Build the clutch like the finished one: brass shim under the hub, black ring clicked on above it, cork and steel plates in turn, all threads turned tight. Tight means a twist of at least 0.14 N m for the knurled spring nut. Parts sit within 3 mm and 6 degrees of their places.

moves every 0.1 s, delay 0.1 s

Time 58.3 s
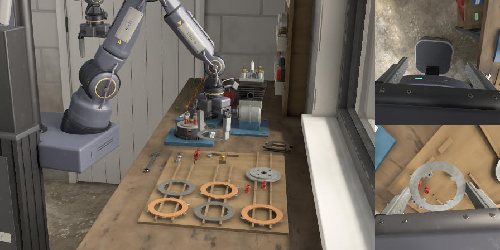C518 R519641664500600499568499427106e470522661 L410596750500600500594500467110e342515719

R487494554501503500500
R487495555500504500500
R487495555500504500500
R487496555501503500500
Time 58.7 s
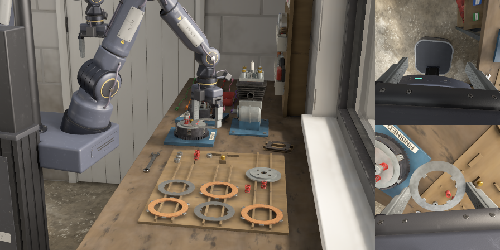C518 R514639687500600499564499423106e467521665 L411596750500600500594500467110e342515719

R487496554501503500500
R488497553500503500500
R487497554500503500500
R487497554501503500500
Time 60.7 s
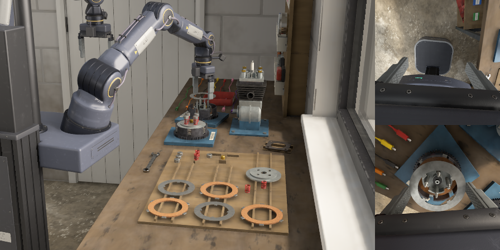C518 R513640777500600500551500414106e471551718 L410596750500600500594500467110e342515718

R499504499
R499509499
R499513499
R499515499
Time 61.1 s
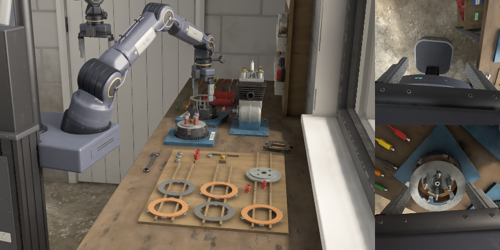C518 R513643777500600500551500414106e471552718 L410596750500600500594500467110e342515718

R499514499
R499512500
R498510499
hold
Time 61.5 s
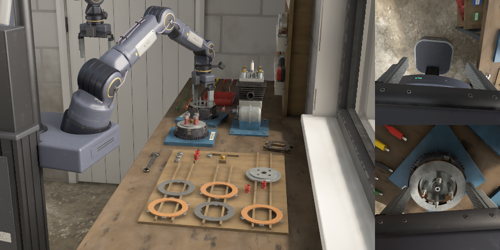C518 R513649777500600500551500414106e472555720 L410596750500600500594500467110e342515718

R499500499
hold
hold
R499499499500500500510
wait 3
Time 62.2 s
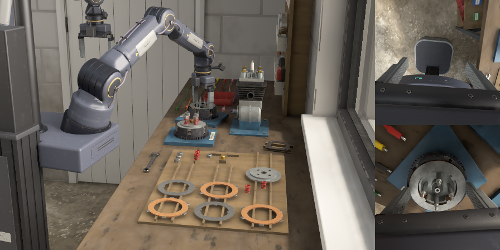C518 R513650777500600500551500414106e472556720 L410596750500600500594500467110e342515718

hold
hold
R499492500
R499485500
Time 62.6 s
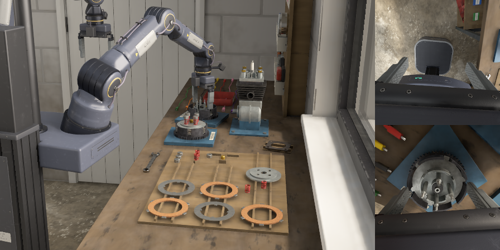C518 R513650777500600500551500414110e472556720 L410596750500600500594500467110e342515718

R499476499
R497471496
R489474480
R480482462
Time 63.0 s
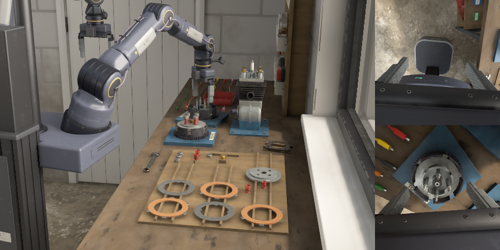C518 R513641777500600500551500414110e471551718 L410596750500600500594500467110e342515718

R476491451500501500500
R476497448
R483501445500501500500
R491502444500502500500
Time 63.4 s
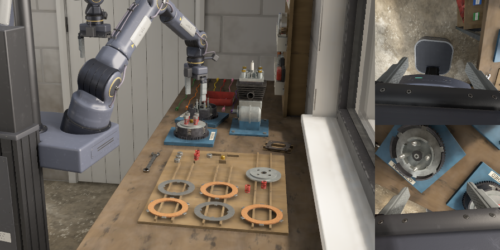C518 R504637758500600500550500413110e467535704 L410596750500600500594500467110e342515718

R497502442
R501502442
R505502442499501500500
R506502442499502500500
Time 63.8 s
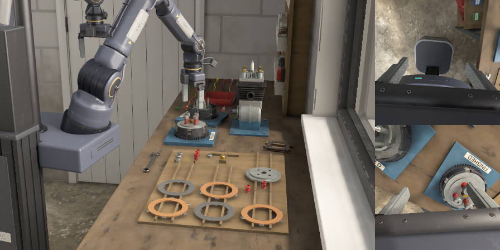C518 R503638734500600501548500412110e466526689 L410596750500600500594500467110e342515719

R506502442
R506502444500502500500
R506501444
R506501444500502500500
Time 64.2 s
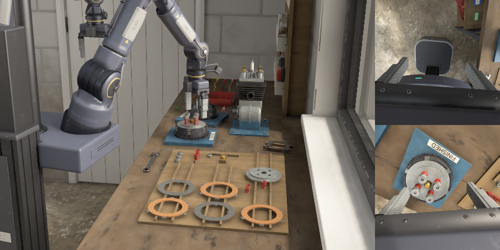C518 R506640710500600501546500411110e466522676 L410596750500600500594500467110e342515719

R507502442
R507502442499502500500
R506502443
R506502443
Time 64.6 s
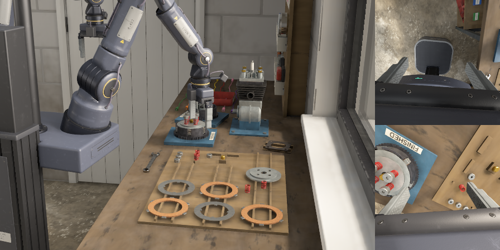C518 R509641686500600501544500410110e465520665 L410596750500600500594500467110e342515719

R507502443500502500500
R507502443
R506503443
R506503442499501500500
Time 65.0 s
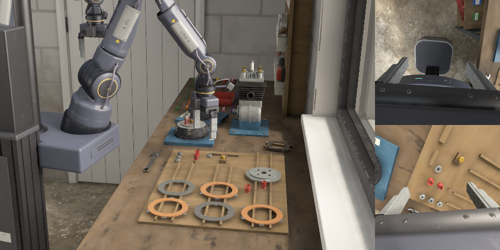C518 R513642662500600501542501409110e466520659 L410596750500600500594500467110e342515719

R506504444499502500500
R506504444
R506505444500501500500
R506506445500501499500
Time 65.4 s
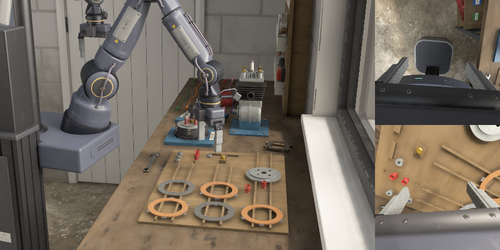C518 R516644637500600500540500408110e472523657 L411596750500600500594500467110e342515719

R506508444500501499500
R506510444500501500500
R506513446500501500500
R506516450499501500500
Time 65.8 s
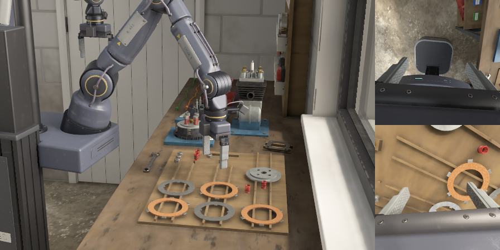C518 R519648614500600501538501408110e482531651 L410596750500600500594500467110e342515719

R504519462499501499500
R502518478
R500511490
R499504497
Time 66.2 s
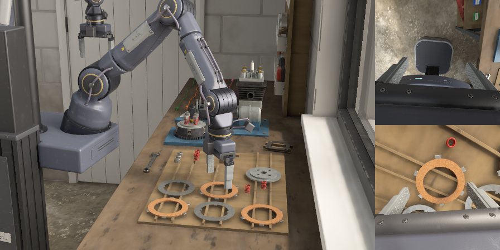C518 R521655597500600500537500407110e490541643 L410596750500600500594500467110e342515719

hold
hold
R500504500500501500500
R500509500
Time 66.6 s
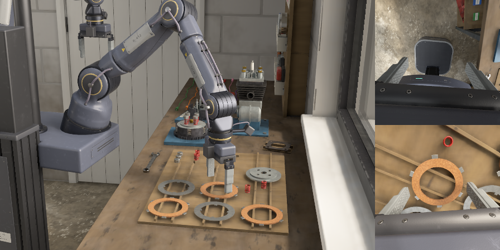C518 R521657597500600500537500407110e490542642 L410596750500600500594500467110e342515719

R500511500
R499509499
R499504499
R499501500
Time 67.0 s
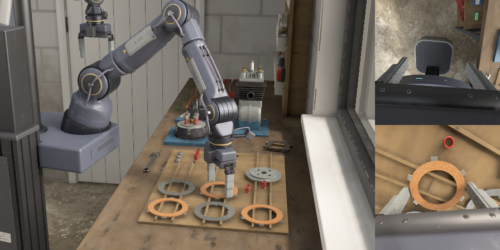C518 R521661597500600500536500407110e492545641 L410596750500600500594500467110e342515719

hold
R499499500500500500489
hold
hold
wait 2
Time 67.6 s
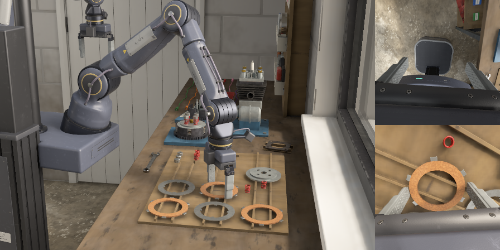C518 R521661597500600500536500407108e492545641 L410596750500600500594500467110e342515719

R499501500
R499500500
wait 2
R499491500
R499483500500500500511
